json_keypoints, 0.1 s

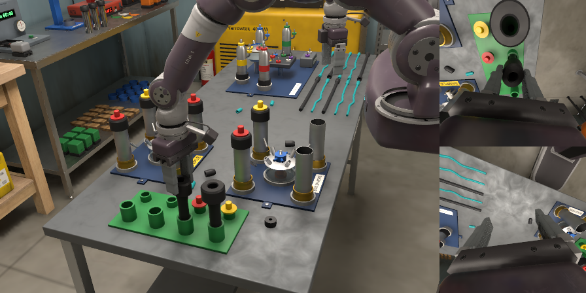R 287 -375 231, 0 0 -100, -49 87 0, 92. L 516 243 147, 0 0 -100, 24 97 0, 42. Base. Camera 99 947 681, 36 -80 -48, -92 -38 -6
{"right": {"points": [286.6, -374.4, 351.3, 314.1, -423.3, 231.4, 259.1, -326.1, 231.1]}, "left": {"points": [516.4, 242.9, 266.6, 523.7, 273.6, 146.8, 509.1, 213.4, 146.5]}, "base": [0.0, 0.0, 0.000]}

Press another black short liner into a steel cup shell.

{"right": {"points": [286.8, -374.3, 351.3, 314.5, -423.2, 231.5, 259.5, -326.0, 231.2]}, "left": {"points": [516.5, 243.4, 266.4, 524.2, 273.9, 146.5, 509.6, 213.6, 146.3]}}
